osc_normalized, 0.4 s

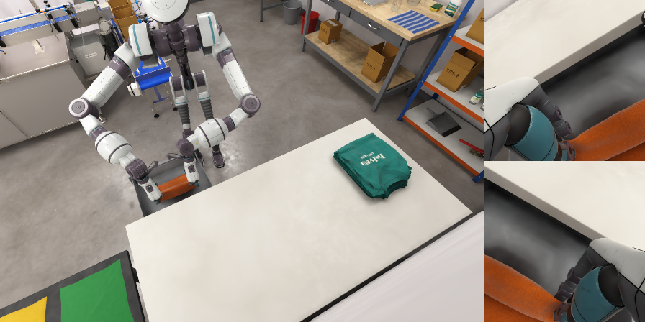R 737 -297 751, -30 0 -95, 93 20 -30, 2, tips 21 40 154, 29 62 155, 6 64 153. L 699 -97 749, -15 -10 -98, -96 -23 17, 1, tips 22 -41 154, 30 -62 155, 7 -63 154. Base. Camera 1588 61 2094, -58 10 -81, 24 97 -5

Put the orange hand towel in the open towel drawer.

[0.021, 0.006, -0.079, 0.020, -0.039, 0.001, 1.00, 0.000, 0.000, 0.000, 0.000, 0.000, 0.000, 0.000, 0.000, 0.000, 0.037, 0.006, -0.078, 0.013, -0.073, -0.002, 1.00, 0.000, 0.000, 0.000, 0.000, 0.000, 0.000, 0.000, 0.000, 0.000, 0.000, 0.000, 0.000]
